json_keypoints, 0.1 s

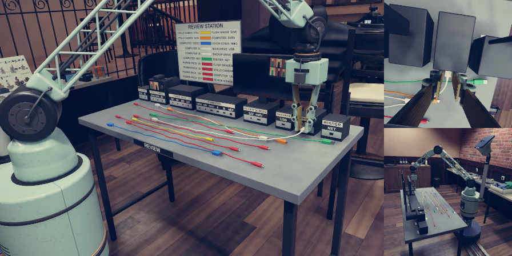R 783 -453 47, 0 0 -100, -1 -100 0, 24. Base. Camera -251 -874 466, 67 65 -36, 67 -74 -8
{"arm": {"points": [782.8, -453.3, 166.6, 783.0, -431.3, 46.6, 782.5, -475.3, 46.6]}, "base": [0.0, 0.0, 0.000]}

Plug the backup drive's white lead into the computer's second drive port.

{"arm": {"points": [777.6, -450.0, 179.7, 777.7, -427.8, 59.7, 777.2, -471.8, 59.6]}}
